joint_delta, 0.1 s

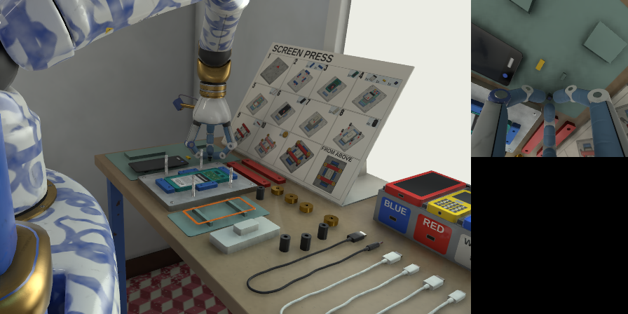R joints -105 -67 -129 81 -56 59 63, 446 -392 9, 1 0 -100, 26 -97 0, 14, tips 0 -16 133, 13 8 132, -13 7 132. Torso joints 527. Base. Camera -441 -117 359, 88 -33 -35, -33 -94 6

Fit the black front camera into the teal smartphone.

R500500500500500500500497t500503500i498499500m502499500
